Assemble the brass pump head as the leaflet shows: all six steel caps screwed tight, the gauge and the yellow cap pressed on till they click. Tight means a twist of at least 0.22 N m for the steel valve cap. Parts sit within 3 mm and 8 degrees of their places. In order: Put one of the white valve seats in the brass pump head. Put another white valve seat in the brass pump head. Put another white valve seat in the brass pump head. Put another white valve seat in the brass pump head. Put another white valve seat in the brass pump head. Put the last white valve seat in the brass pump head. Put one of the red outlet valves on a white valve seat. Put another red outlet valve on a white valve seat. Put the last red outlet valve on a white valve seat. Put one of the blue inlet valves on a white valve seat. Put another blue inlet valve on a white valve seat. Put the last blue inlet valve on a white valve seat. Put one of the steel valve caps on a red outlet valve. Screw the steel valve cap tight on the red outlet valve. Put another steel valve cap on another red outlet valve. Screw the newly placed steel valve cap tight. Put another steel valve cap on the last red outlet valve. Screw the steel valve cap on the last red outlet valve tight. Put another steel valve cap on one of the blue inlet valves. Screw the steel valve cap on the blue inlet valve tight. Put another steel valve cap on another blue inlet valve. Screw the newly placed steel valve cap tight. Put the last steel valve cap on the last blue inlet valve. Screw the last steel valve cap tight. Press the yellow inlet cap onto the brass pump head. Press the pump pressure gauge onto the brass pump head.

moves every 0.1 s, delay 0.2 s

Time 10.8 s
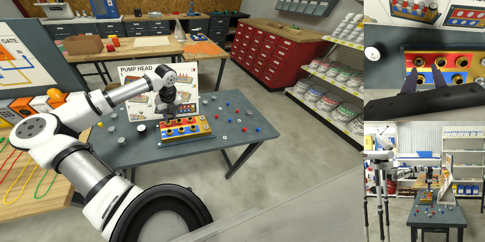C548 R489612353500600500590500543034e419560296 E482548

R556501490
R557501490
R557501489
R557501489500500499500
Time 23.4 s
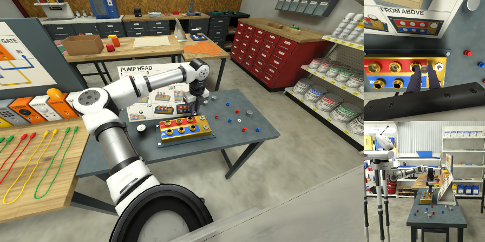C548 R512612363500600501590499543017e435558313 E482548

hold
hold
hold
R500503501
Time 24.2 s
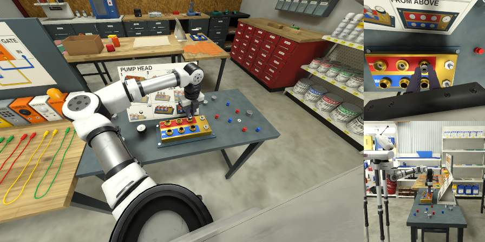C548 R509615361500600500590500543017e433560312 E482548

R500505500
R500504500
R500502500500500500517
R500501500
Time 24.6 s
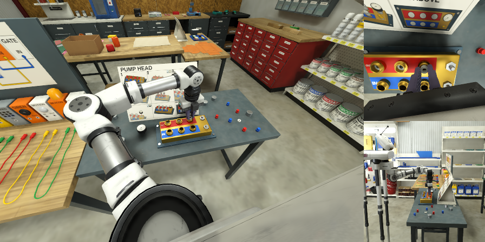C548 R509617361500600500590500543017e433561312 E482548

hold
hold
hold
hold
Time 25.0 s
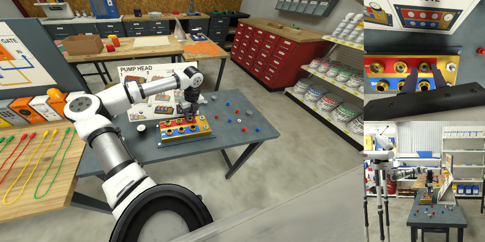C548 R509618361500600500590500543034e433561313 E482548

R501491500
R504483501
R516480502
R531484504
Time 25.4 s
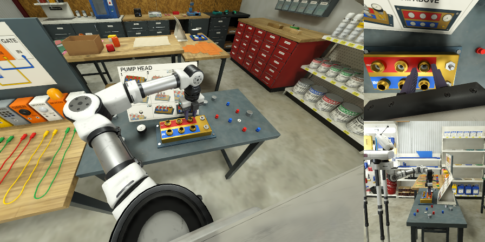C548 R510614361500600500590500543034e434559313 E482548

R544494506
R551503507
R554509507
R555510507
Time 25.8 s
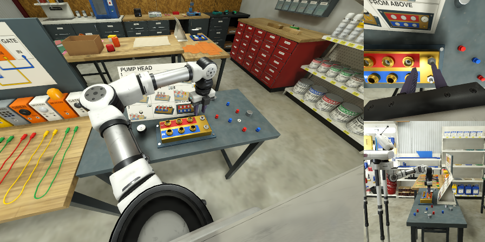C548 R527611363500600500590500543034e447557322 E482548

R555510508
R554509508
R554510507
R554510507500500499500
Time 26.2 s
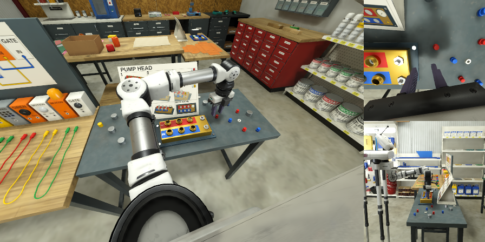C548 R550615366499600500590501543034e467558332 E482548

R554510507
R553510508
R547514507
R538517505
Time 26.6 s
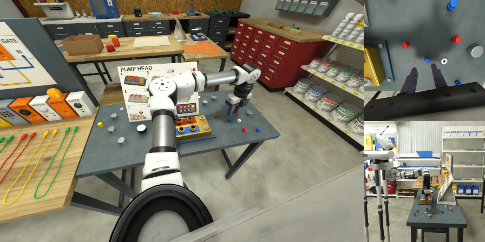C548 R573619369500600499590500543034e489562336 E482548

R523518503
R510517502
R503510502
hold
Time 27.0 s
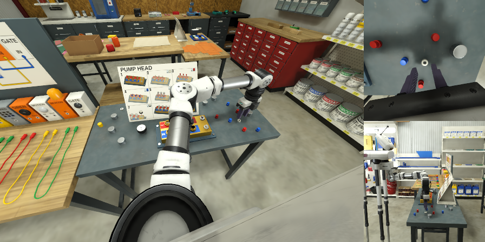C548 R584627371500600500590500543034e500566337 E482548

hold
hold
R499505500
R498510500
R498513500
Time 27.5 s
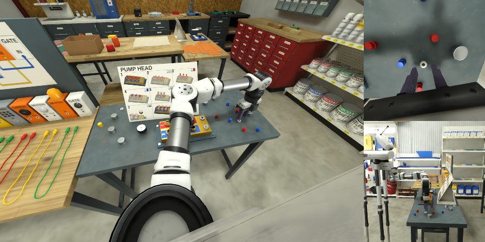C548 R584628371500600500590500543034e500567337 E482548

R499513501
R500510500
R500507500
R500504500
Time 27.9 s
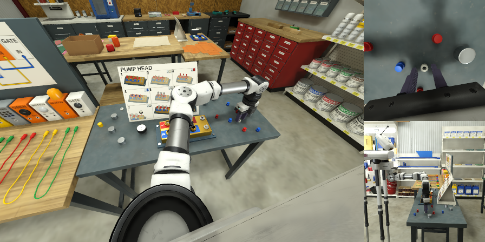C548 R584633371500600500590500543034e500569337 E482548

hold
hold
R500500500500500500479
hold
hold
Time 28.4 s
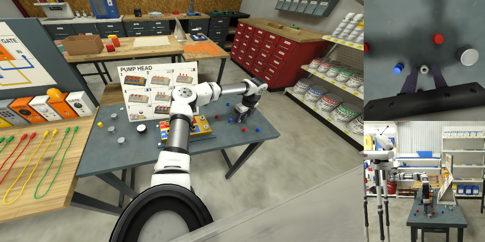C548 R584634371500600500590500543034e500570337 E482548

hold
hold
hold
R500500500500500500495
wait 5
R500491500
R498482499
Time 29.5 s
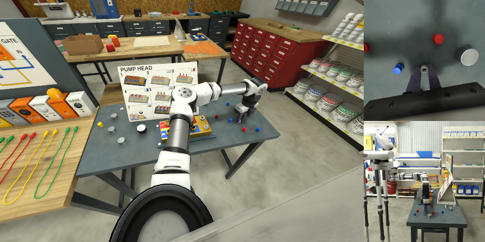C548 R584634371500600500590500543018e500570337 E482548

R491472497
R482468495
R469470490
R458477486
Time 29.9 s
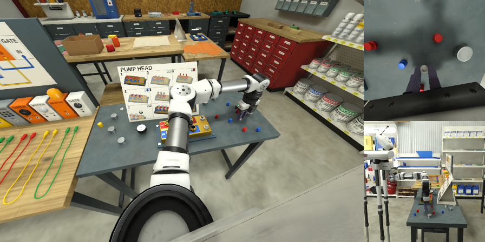C548 R581626370500600500590500543018e495564337 E482548

R451485485
R449490484
R448494484
R448494484
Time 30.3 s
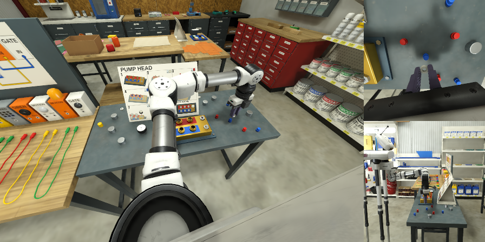C548 R563617365501600501590499543018e475559334 E482548

R448494484
R448494483
R448495483
R448494484
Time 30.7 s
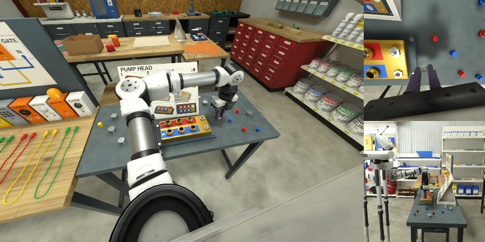C548 R541614358501600501590499543018e453557326 E482548

R448494484
R448494484
R448494484
R448494484
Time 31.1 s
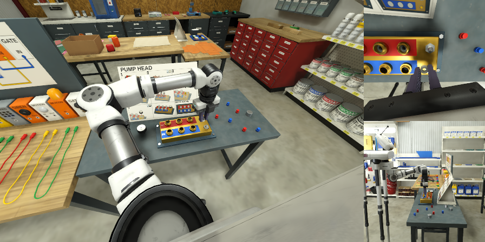C548 R519611351501600500590499543018e434556312 E482548

R448494484
R449495484
R454500486500500501500
R461506488
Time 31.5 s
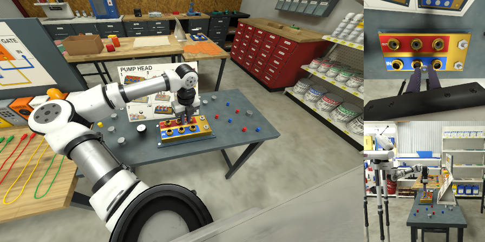C548 R497609344501600500590499543018e419558294 E482548

R475511492
R489514497
R497510500
hold
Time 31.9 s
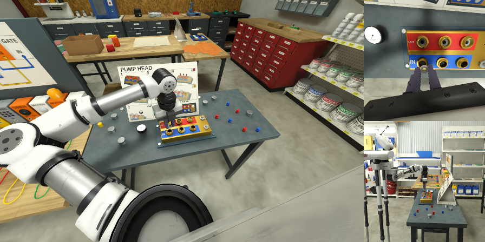C548 R484612340500600500590499543018e412561284 E482548

hold
hold
R501503499
R501506499
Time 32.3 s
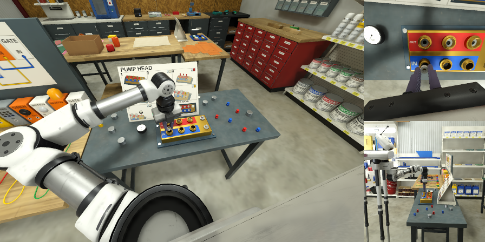C548 R483613340500600500590500543018e412562284 E482548

R500507500
R500506500
R500505500
R500504500
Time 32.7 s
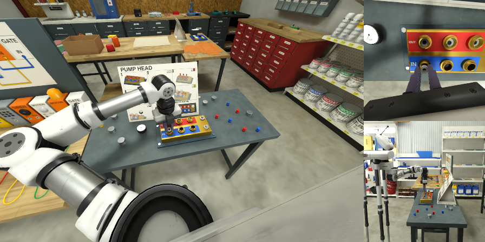C548 R483616339500600500590500543018e412563284 E482548

R500503500
R500502500500500500516
hold
hold
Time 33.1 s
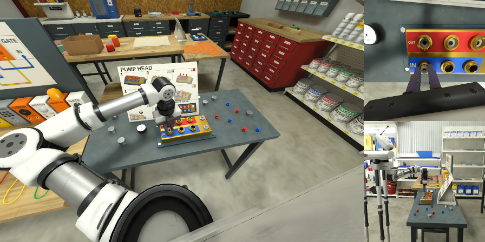C548 R483617339500600500590500543018e412564284 E482548

hold
hold
hold
hold
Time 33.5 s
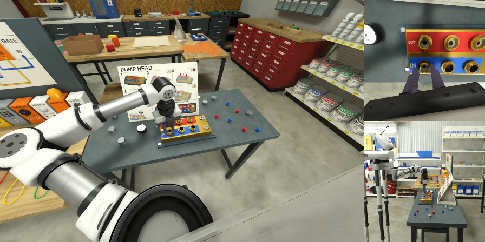C548 R483617339500600500590500543034e412564284 E482548

hold
R499492500
R495485500500498500500
R484485502500487500500
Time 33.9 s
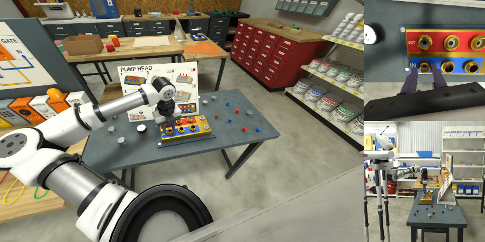C548 R483616339500600500590500543034e412563284 E482548

R472491503501474501500
R463497504501463501500
R459500504501456501500
R457502505501452501500
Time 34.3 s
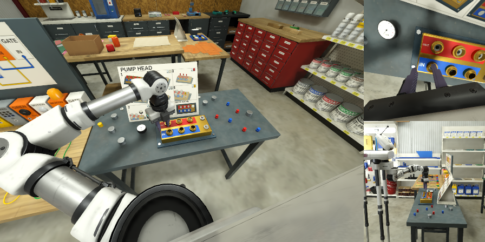C548 R473612340499600501571500570034e410559277 E482548

R457502505501452502500
R457502504500452502500
R458502504500451502500
R458503504500451502500e499494488
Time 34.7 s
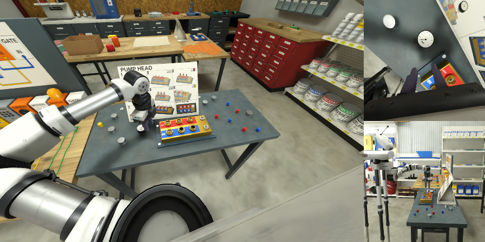C548 R455613342496600500508500600034e408556267 E482548

R458502504500452502500e500495492
R458502504499452502500e500495493
R458502504499452502500
R459502507499452502500
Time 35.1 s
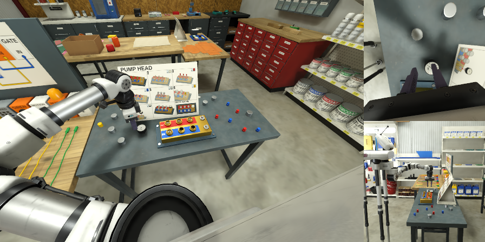C548 R437614344495600495440501580034e407553263 E482548

R460502509498452501500
R462503513498452501500
R464503516498452501500
R466502521499452500500
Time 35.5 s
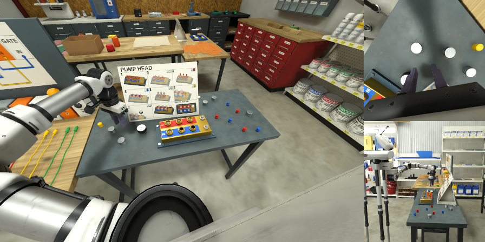C548 R420615348498599489402501522034e408552265 E482548

R470502526499452500500
R475503531499451500500
R480503536499452499500
R487502540499452498500
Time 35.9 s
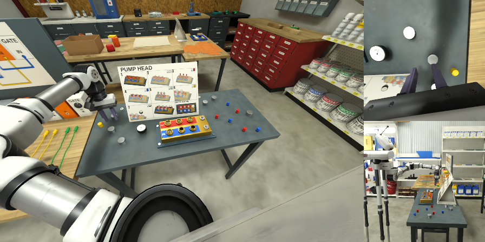C548 R407616359506599488412500452034e411554276 E482548

R492502542499452498500
R497502543499452499500
R498503544500452499500
R498505545500452498500
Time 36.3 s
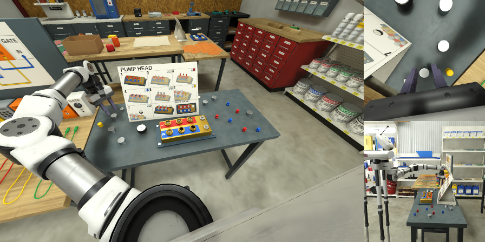C548 R402617376516599494465500406034e417558292 E482548

R498509543501452498500
R499515535501456499500
R499520525501463499500
R499521515501476499500
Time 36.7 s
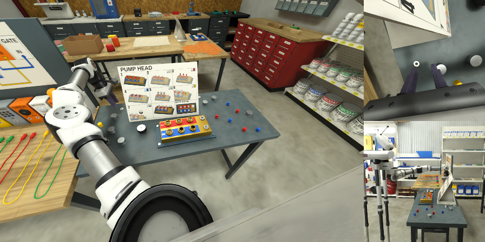C548 R401620393518598506533499406034e426564306 E482548

R499518507501488500500
R500510502501496500500
hold
R500500500500500500500
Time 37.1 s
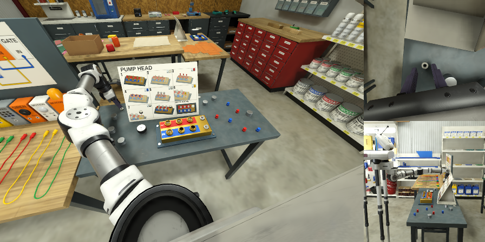C548 R401627397517598511554500416034e426567307 E482548

hold
hold
R501505500
R501510500
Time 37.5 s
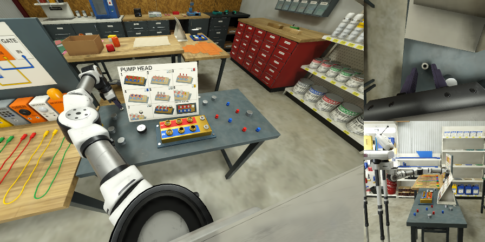C548 R401628397517598511554500416034e426567307 E482548

R501514500
R501514500
R500511500
R500507500
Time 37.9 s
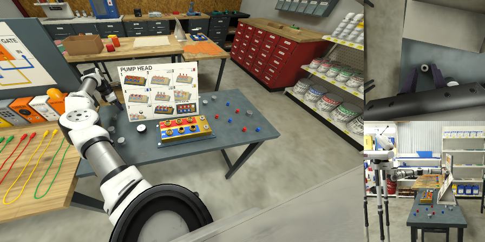C548 R402633397517598511554500416034e426570307 E482548

R500504500
hold
hold
R500500500500500500479
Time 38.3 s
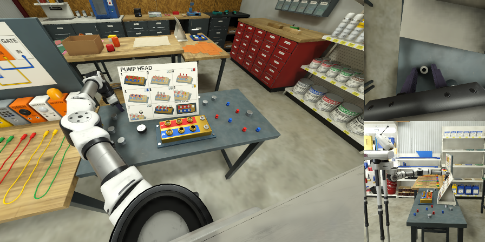C548 R402635397517598511554500416034e426571307 E482548

hold
hold
hold
hold
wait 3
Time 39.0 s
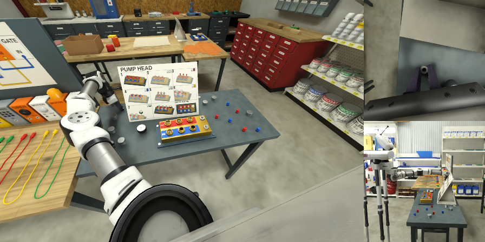C548 R402635397517598511554500416017e426571307 E482548

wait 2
R500491500
R500481500500501500500
R501468498500504500500
R502459496500508500500
R504452491500511500500
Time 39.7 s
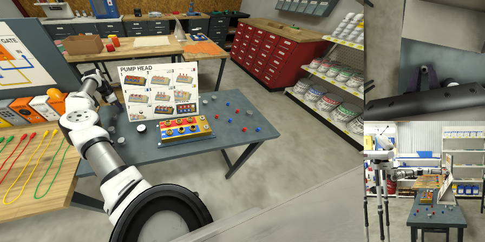C548 R402629397517598510553500415017e426567307 E482548

R508450485500512500500
R512455475500512500500
R515464466500512500500
R519479457499512499500
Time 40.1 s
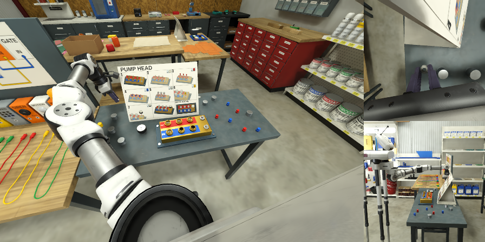C548 R404609392518598508539501408017e423555300 E482548

R524492452499512499500
R530501453499512499500
R536504458499512499500
R542506464499512499500e488502467
